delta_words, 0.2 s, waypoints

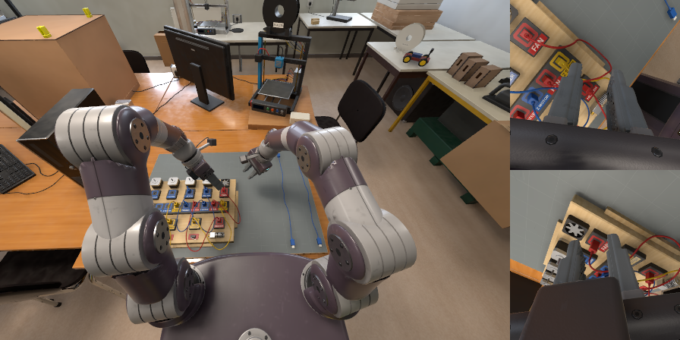R -26 607 463, -43 90 8, 57 34 -75, 27. L -140 557 373, 47 87 -13, 51 -39 -77, 28. Base. Camera 761, 0 79 62, 100 0 0

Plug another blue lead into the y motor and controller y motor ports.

R right 37 down 19 away 17 tipaway 4 ccw 8 tipright 5 L right 40 down 21 near 18 tipnear 6 ccw 5 tipleft 5 B500500500
